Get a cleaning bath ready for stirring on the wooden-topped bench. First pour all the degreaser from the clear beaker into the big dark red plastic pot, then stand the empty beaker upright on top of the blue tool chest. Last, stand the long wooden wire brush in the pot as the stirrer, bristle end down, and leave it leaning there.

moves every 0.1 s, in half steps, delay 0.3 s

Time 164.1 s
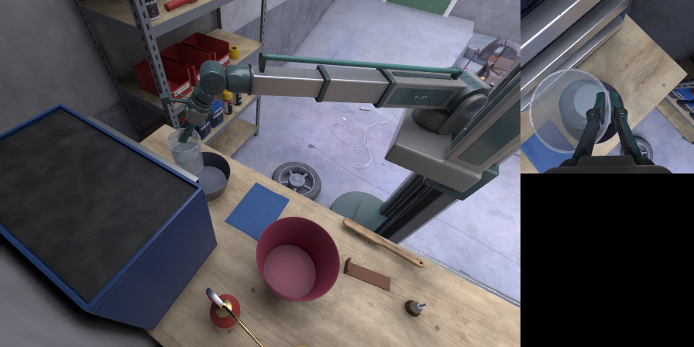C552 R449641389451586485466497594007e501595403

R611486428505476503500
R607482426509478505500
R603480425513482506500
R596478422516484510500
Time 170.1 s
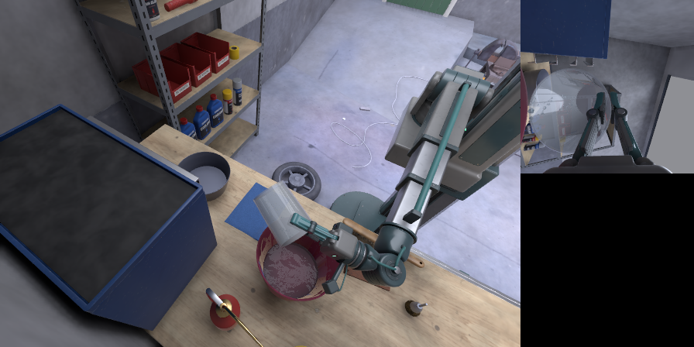C552 R526624311411472536519405475006e590636311

hold
hold
hold
hold
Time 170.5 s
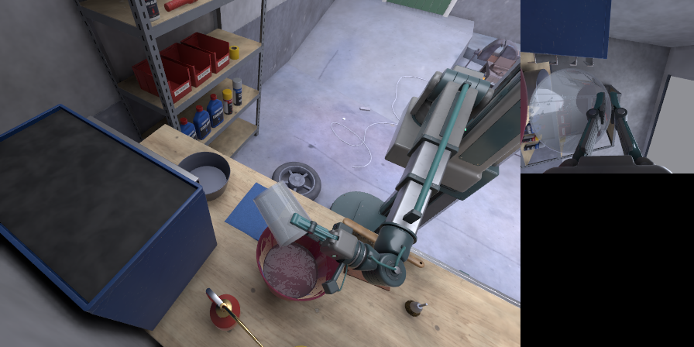C552 R526624311411472536519405475006e590636311

hold
hold
hold
hold
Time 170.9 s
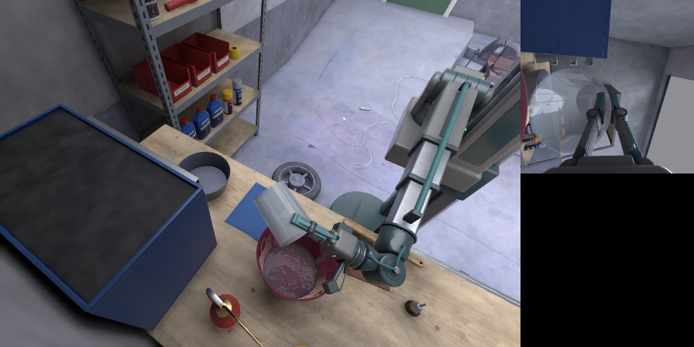C552 R526624311411472536519405475006e590636311

hold
hold
hold
hold
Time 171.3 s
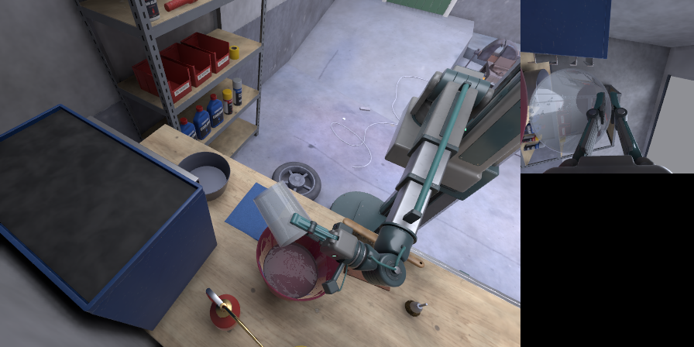C552 R526624311411472536519405475006e590636311

hold
hold
hold
hold
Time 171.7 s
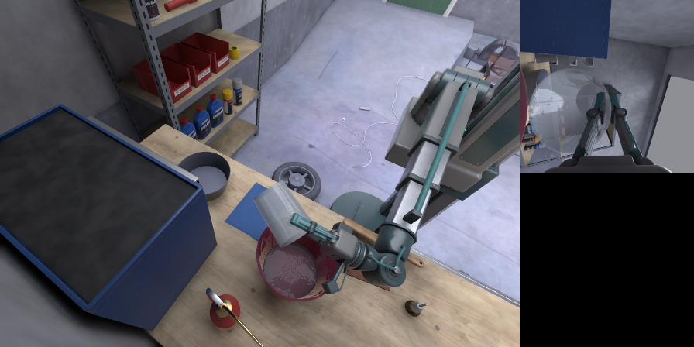C552 R526624311411472536519405475006e590636311

hold
hold
R492486501494500497500
R482470504487500492500
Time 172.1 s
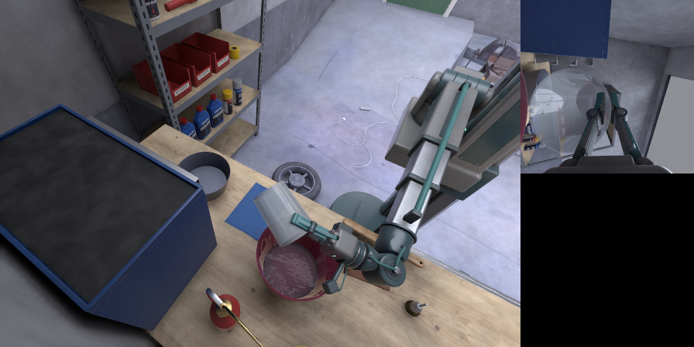C552 R526624311411472536519405475006e590636311

R469450506478502485500
R459434510469502480500
R451422509465502479500
R449418509462502477500
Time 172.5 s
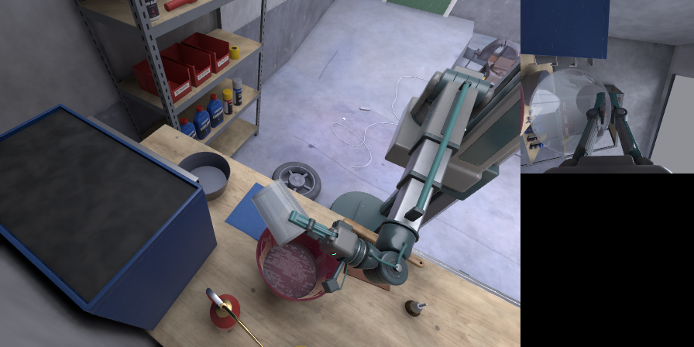C552 R524620312410477538516403479006e589633311

R449416509462502477500
R449416511460502477500
R449414509460502477500
R449416509460502477500
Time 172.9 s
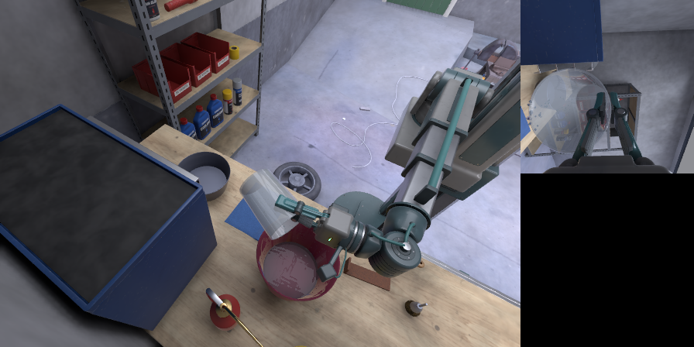C552 R515607313409498542502400501006e583612310

R447416509462502477500
R447418509462502477500
R445424512462502477500
R441432512460502475500
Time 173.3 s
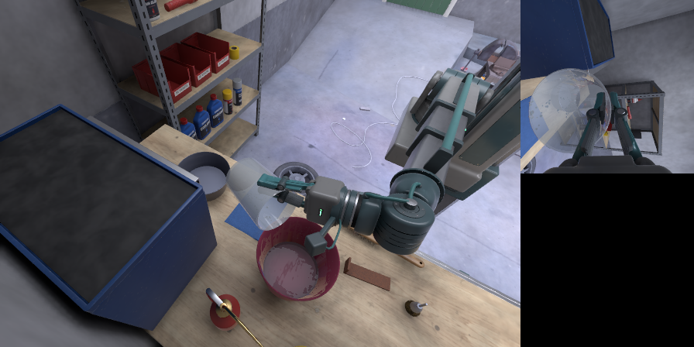C552 R506592315411522541488404526006e573587311

R435444513460502475500
R429454512460502477500
R425466513462502477500
R421476513462504477500
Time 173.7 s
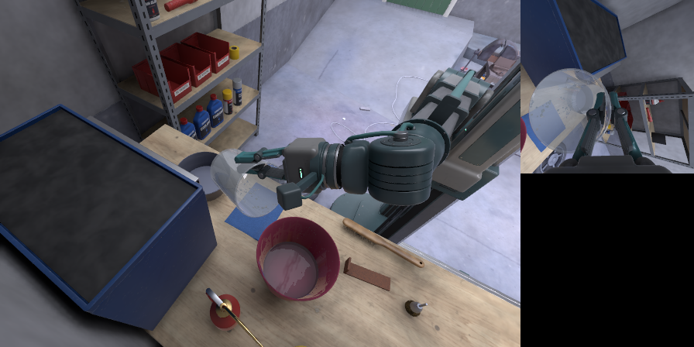C552 R496579317417545534474416548006e561564314

R415486516460504475500
R411496514460502475500
R407502515460502475500
R407506515460502477500
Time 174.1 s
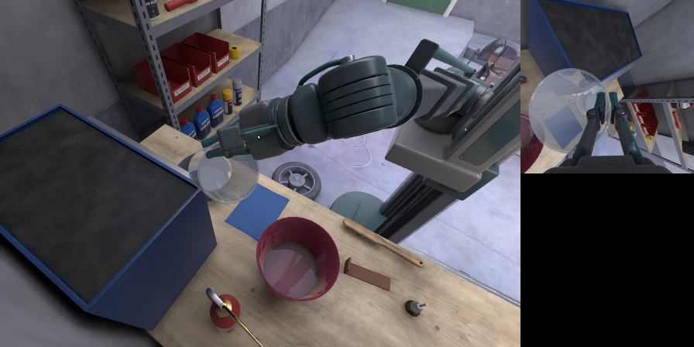C552 R482573319426563522464434566006e544548321

R405506517460502477500
R405506517460502477500
R405506517460502475500
R407508515462502475500
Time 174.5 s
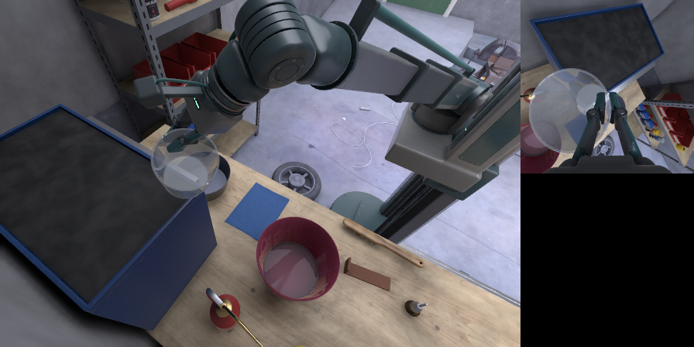C552 R466573322437577506457459580006e523539330

R411520512465502479500
R419534511469502482500
R434548507478500487500
R452552503487500492500
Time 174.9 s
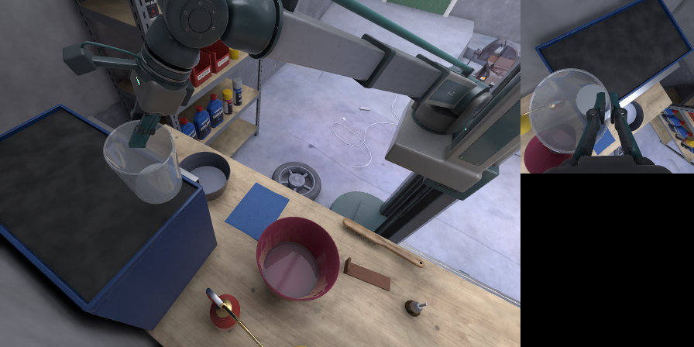C552 R449575325449585487454486588006e501536342

R470548500494500497500
R480542499496500499527
R490526499
hold
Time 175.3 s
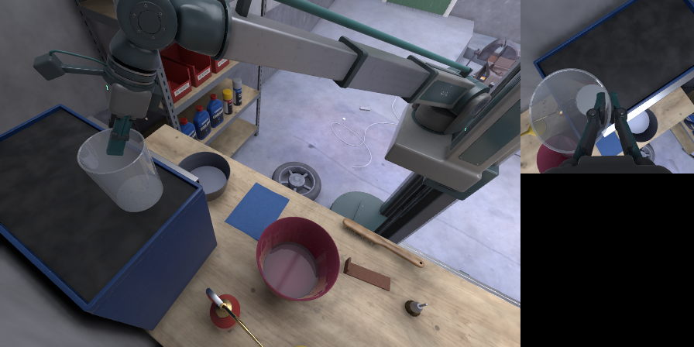C552 R438583326456587476454501589006e485541349

hold
hold
hold
hold
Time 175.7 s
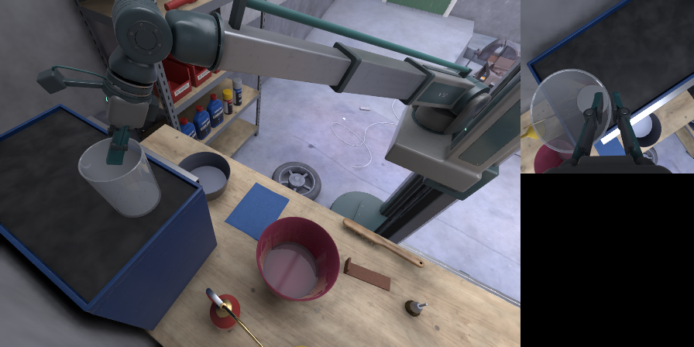C552 R436587326456586475454502589019e482546350

hold
R502480502
R507456505
R518422510
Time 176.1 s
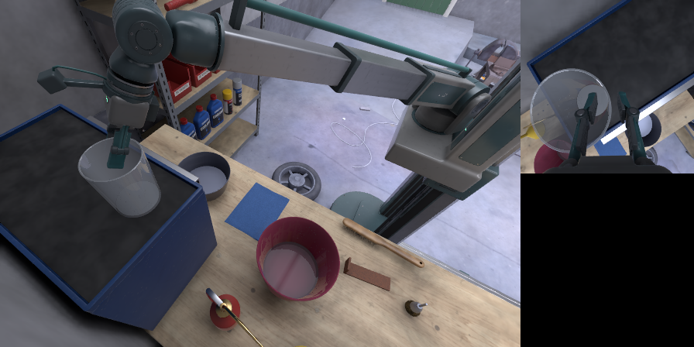C552 R436587326456586475454502589033e482546350

R531402516500500500505
R558412528
R588438540500500498509
R612470551
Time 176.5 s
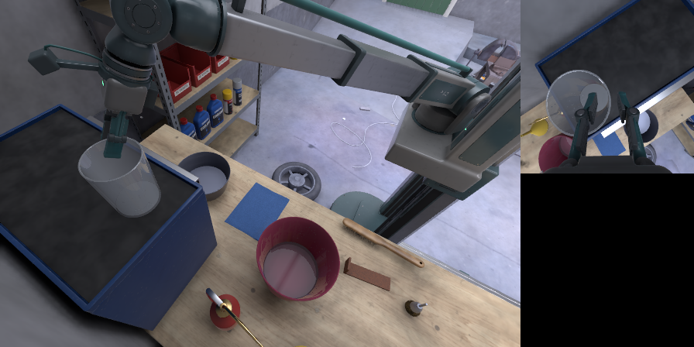C552 R438578327456586475454502589033e483540350

R621486554500500500504
R621498554
R612500549
R590500540
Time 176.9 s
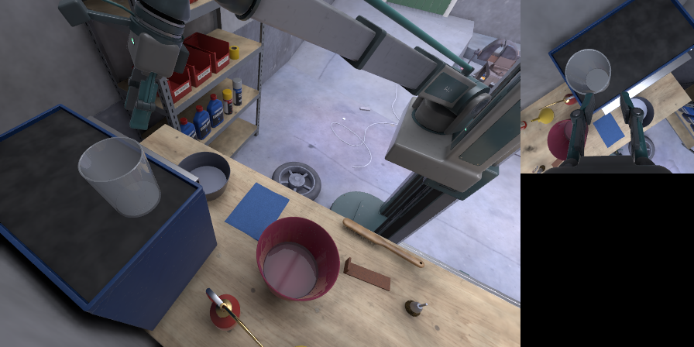C552 R453568334457587475454503589044e496529356

R567502529
R537500517
hold
R502500502
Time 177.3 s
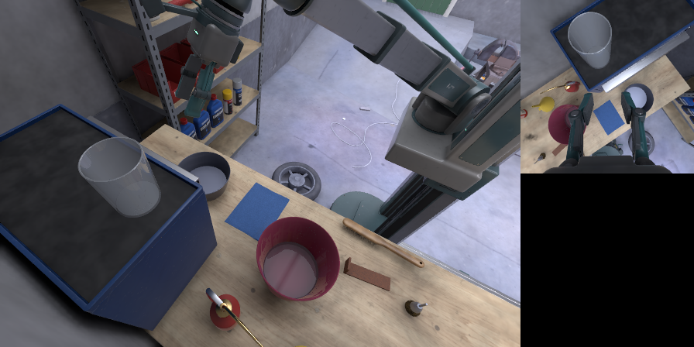C552 R472568342456586475454502589046e516530365

hold
hold
B497500500
B489500500
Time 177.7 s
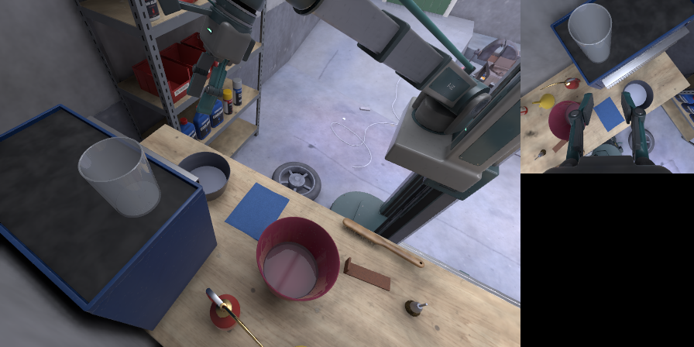C552 R475568344456587475454502589046e520530367

B477500500
B464500501
B454500501
B447500501
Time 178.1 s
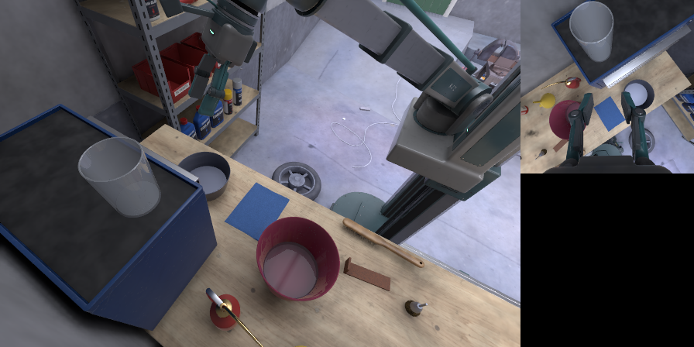C552 R477568343457587475454503589046e522530366

B441500501
B437500501
B436500501
B437500501
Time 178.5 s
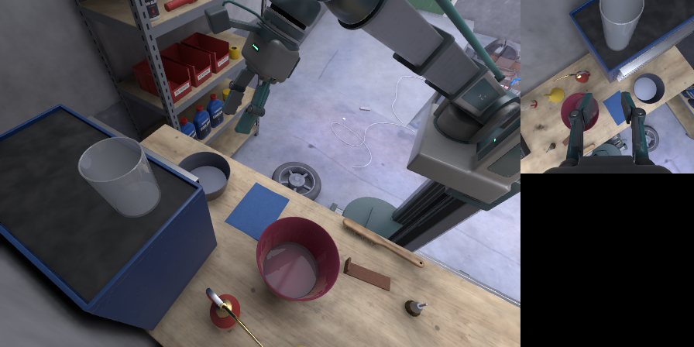C552 R496568331457587475454502589046e538530356

B441500501
B447500501
B455500501
B465500501
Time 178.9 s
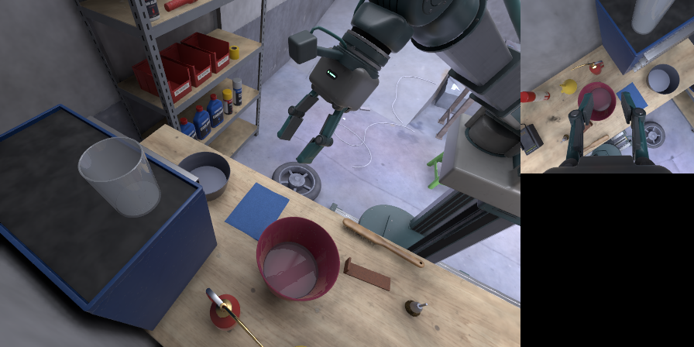C552 R520568316457587475453502588046e562530341

B476500501
B488500500
hold
hold
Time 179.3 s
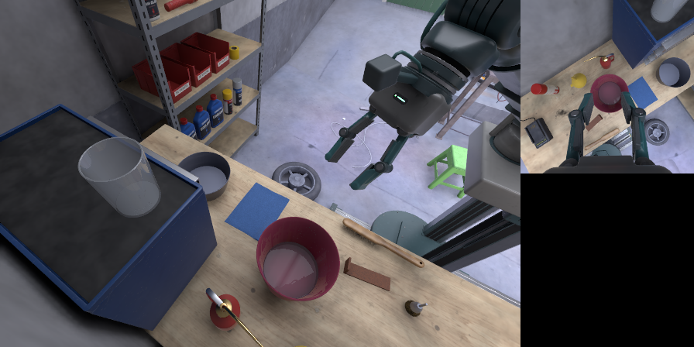C552 R537568305457587475453502588046e580530330

hold
hold
hold
hold
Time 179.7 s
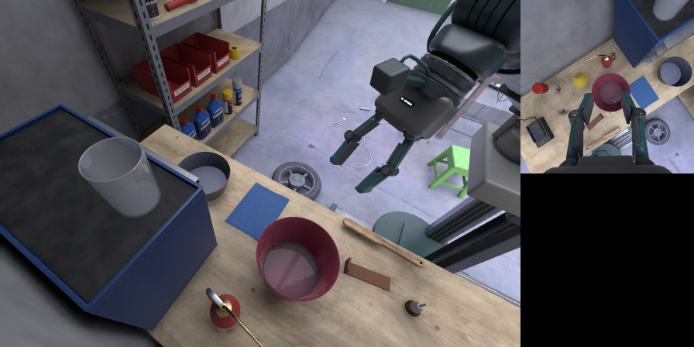C552 R537568305457587475453502588046e582530329

R502502500
R518510501500506498500
R539522505497512496503
R566538507495522495500
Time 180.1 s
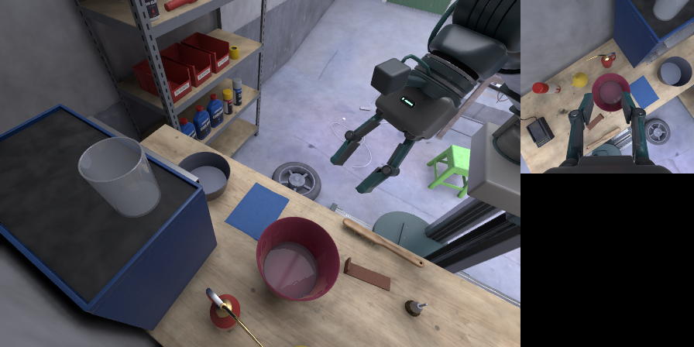C552 R537568305457587475453502588046e582530329

R588552510495528493500
R602562510495532493500
R609570513495534491500
R609574511495536491500
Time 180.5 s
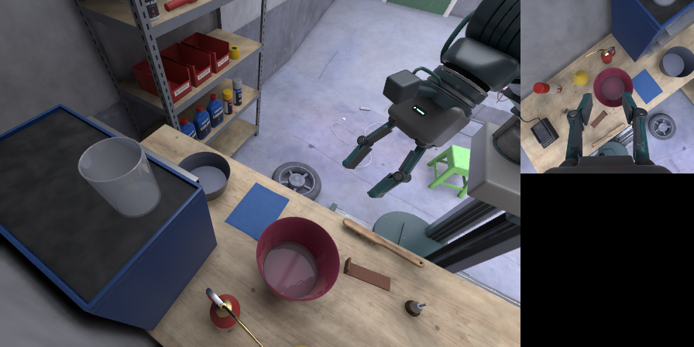C552 R545572306457587477461505592049e588533329

R607578511495536491500
R605580512495534491500
R603584512495532491500
R598588510495532491500
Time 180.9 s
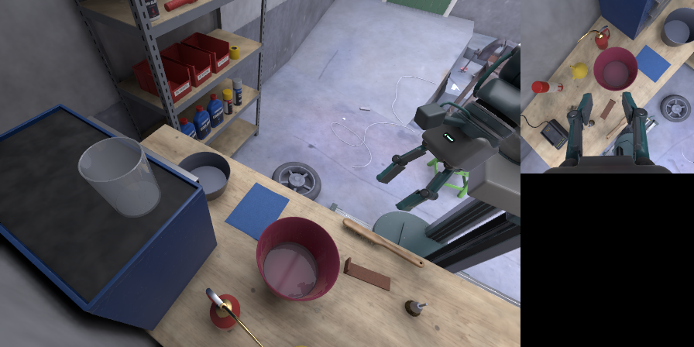C552 R564585308457589483482510598049e606544328

R596590509495530493500
R594592509495530493500
R592594509495530493503
R588596512495530493500
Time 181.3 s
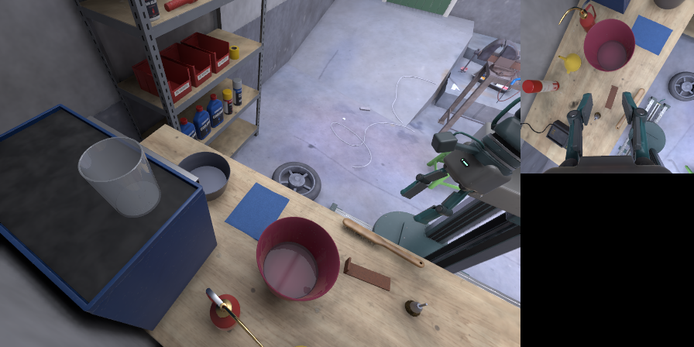C552 R583600310459590489503513599049e623557328

R588600510495528493500
R586600510495526493500
R584602508495526493500
R582604509495526491500
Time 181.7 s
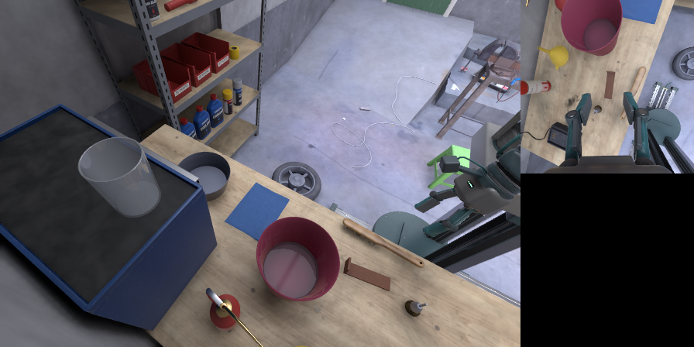C552 R599617312461592494522516596052e638572329

R580604507495526493500
R576606510495524493500
R574606508497524492500
R562610508497522492500
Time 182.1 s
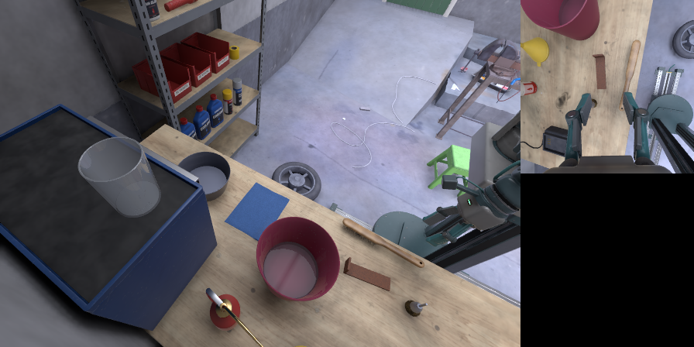C552 R614636313464593497538518591052e652587330

R549612505497518494500
R527612504497514496500
R511606505497510496500
R496588503
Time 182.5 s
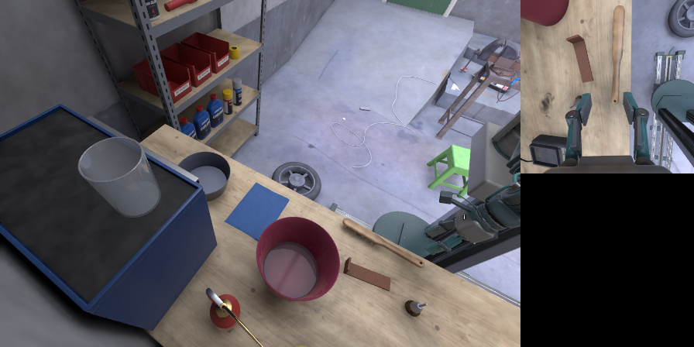C552 R626656315468595500552518584052e662602331

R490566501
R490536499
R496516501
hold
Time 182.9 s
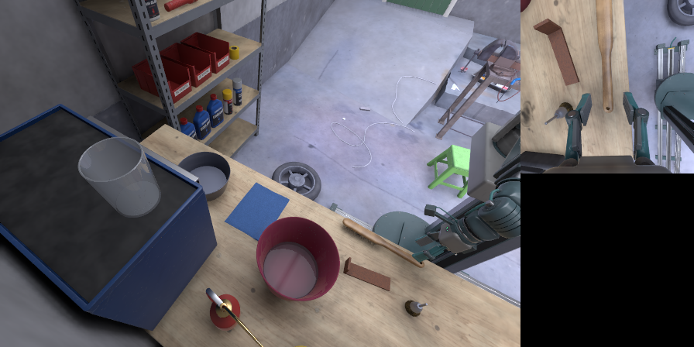C552 R628674315469595501557518580052e664617332

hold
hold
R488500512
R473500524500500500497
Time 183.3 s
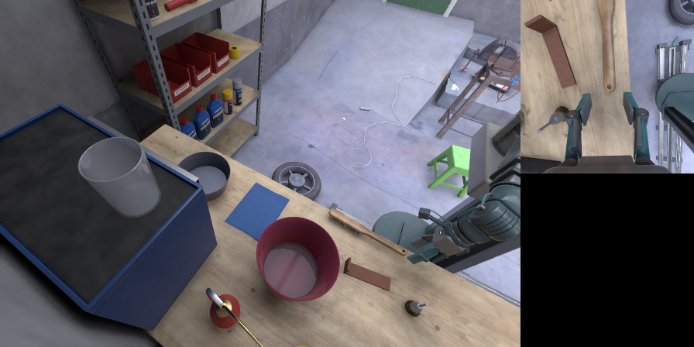C552 R627677316469595501557518580052e663621332

R457508536500498500500
R447518542500498500492
R448536534
R455550523500500502496
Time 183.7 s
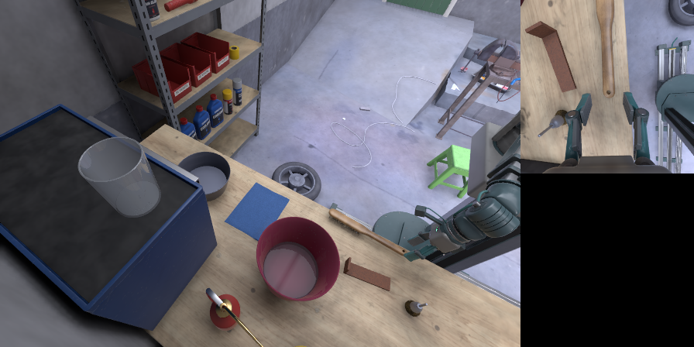C552 R624677318469595500557518580050e661621333

R467552511
R477544507
R486526504
hold
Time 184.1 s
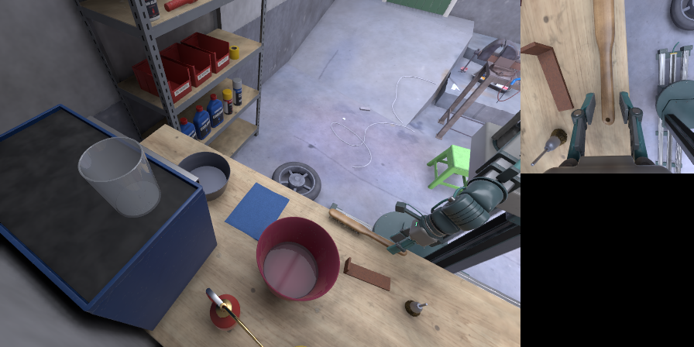C552 R616684324469595500556518581040e654626338

hold
R500500500500500500460
hold
hold
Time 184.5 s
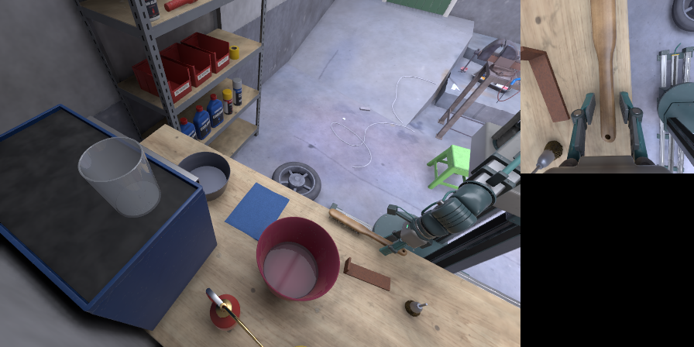C552 R613688324469595500556518581040e651631338

hold
hold
hold
R500496500
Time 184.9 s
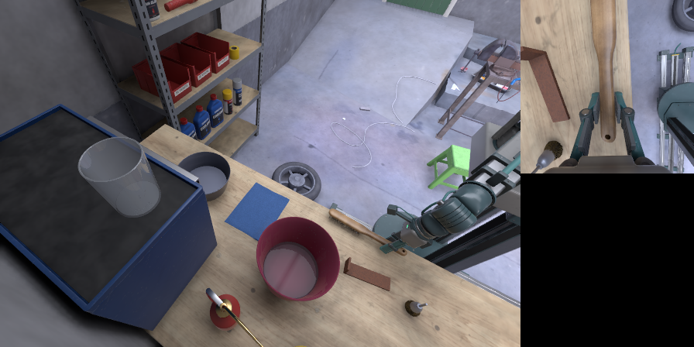C552 R613688324469595500556518581021e651631338

R500482500
R500462500
R500436500
R500420502
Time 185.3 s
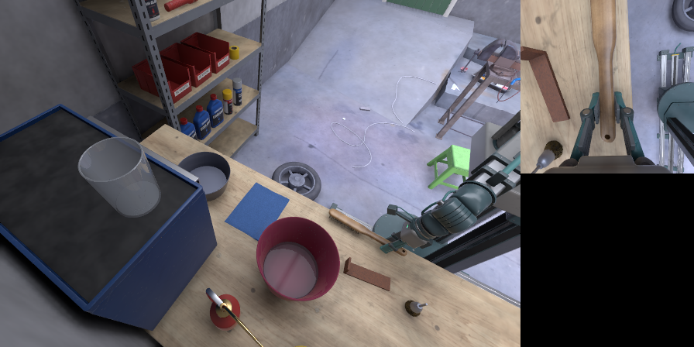C552 R613688324469595500556518581020e651631338

R500422502
R500440500
R500466500
R500486500
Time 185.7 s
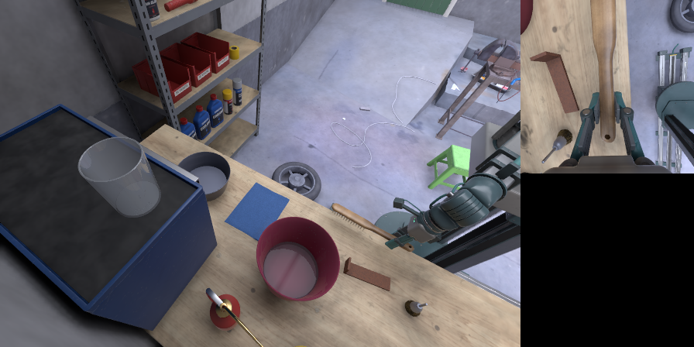C552 R613677324469595500556518581020e651623338

hold
hold
hold
R494482497496504499500
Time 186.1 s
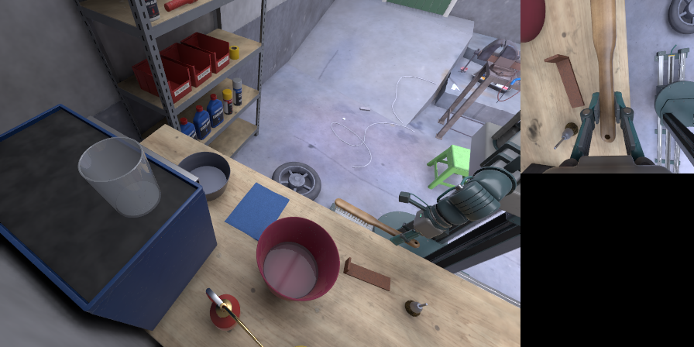C552 R613671324469595500556518581020e651616339

R485460492490510497500
R472430488483518494500
R464410485477524493500
R457394482473528492500
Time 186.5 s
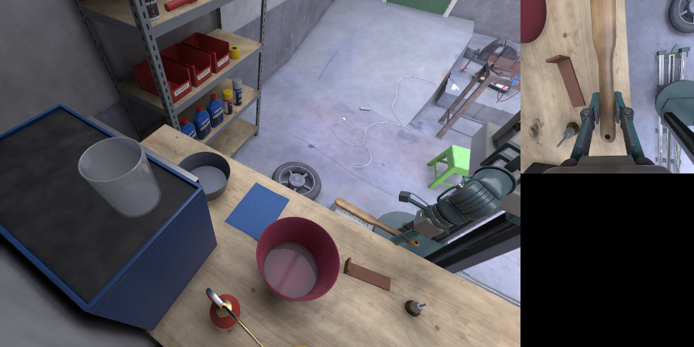C552 R613669324470595499557519580020e651616339

R455388482470532490500
R453386480470532490500
R451390479468532490500
R444394476468530490500
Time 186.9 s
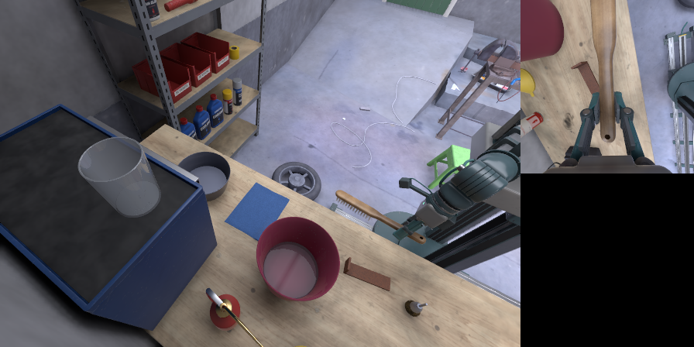C552 R606653321474596489570527567020e643604340

R438400474468532490500
R431408471470532490500
R425416470470532490500
R419424467471530492500
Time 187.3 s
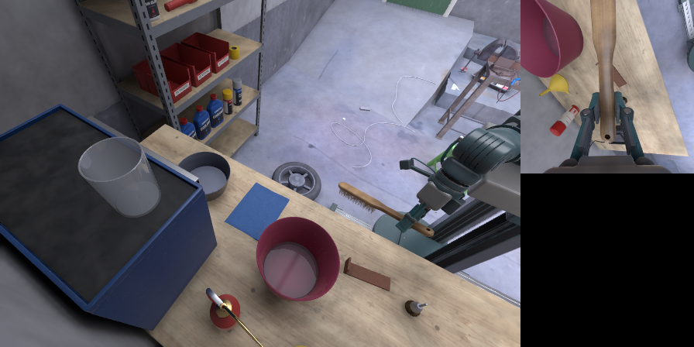C552 R597633317477594475583532546020e633587342

R412432464469530492500
R404440461468532490500
R397446460468532490500
R391452459470532490500
